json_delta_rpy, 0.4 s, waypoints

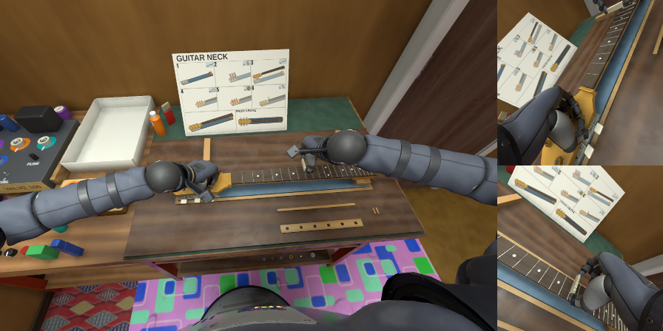R 477 -243 970, 0 0 -100, 100 -8 0, 24, tips 16 20 124, 16 72 125, 6 45 63, -10 43 56, -22 42 51. L 479 55 906, 2 -1 -100, -77 63 -2, 2, tips 18 -33 106, 19 -57 108, 6 -44 72, -10 -40 64, -21 -39 57. Base. Head -9 54. Camera 122 -11 1493, 58 -9 -81, -16 -99 0

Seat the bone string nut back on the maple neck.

{"right": {"position": {"x": 0.0, "y": -0.4, "z": 0.3}, "grip": 0.09, "thumb": {"thumb_x": 1.2, "thumb_y": 14.3, "thumb_z": -2.4}, "index": {"index_x": 1.3, "index_y": -13.3, "index_z": -2.8}, "middle": {"middle_x": 0.0, "middle_y": -0.8, "middle_z": 0.9}, "ring": {"ring_x": -0.2, "ring_y": 0.2, "ring_z": -0.2}, "little": {"little_x": 0.6, "little_y": -0.8, "little_z": 0.2}}, "left": {"position": {"x": -0.3, "y": -2.0, "z": 0.0}, "rotation": {"roll": 0.0, "pitch": 0.0, "yaw": -6.5}, "grip": 0.00, "thumb": {"thumb_x": 3.0, "thumb_y": -22.0, "thumb_z": -14.0}, "index": {"index_x": 5.0, "index_y": 21.0, "index_z": -16.0}, "middle": {"middle_x": 0.1, "middle_y": -0.1, "middle_z": -4.7}, "ring": {"ring_x": 0.1, "ring_y": 0.1, "ring_z": -4.6}, "little": {"little_x": 0.3, "little_y": 0.0, "little_z": -3.4}}}
